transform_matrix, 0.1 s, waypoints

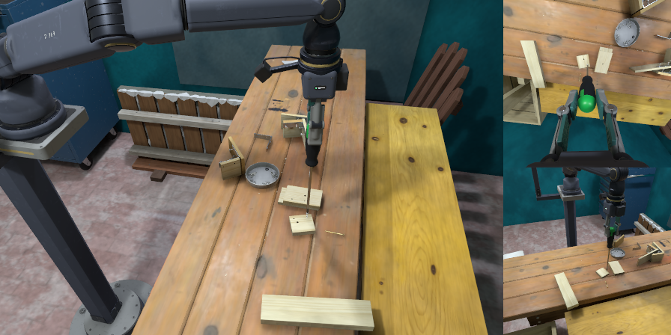R 694 49 258, 1 -1 -100, -19 98 -1, 30. Camera 732 -516 668, -21 72 -66, 97 24 -5
matrix: -0.981 -0.191 0.006 0.694 -0.191 0.981 -0.007 0.049 -0.005 -0.008 -1.000 0.258; gripper: 0.030

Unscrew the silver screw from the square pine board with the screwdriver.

matrix: -0.971 -0.239 0.007 0.694 -0.239 0.971 -0.002 0.049 -0.006 -0.004 -1.000 0.249; gripper: 0.000
